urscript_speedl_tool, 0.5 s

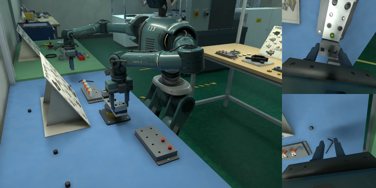R -449 449 1394, 0 100 -1, -43 1 90, 30. L -92 457 877, -1 100 0, 89 0 45, 56. Base. Camera 556, 0 42 91, 100 -1 0

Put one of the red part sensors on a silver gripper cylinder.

speedl(in_tool([0.000, 0.000, 0.000, 0.00, 0.00, 0.00]), a=5) # right
rq_move(186) # right
speedl(in_tool([0.000, 0.000, -0.008, 0.00, 0.00, 0.00]), a=5) # left
rq_move(91) # left
set_base([0.000, 0.000, 0.000])
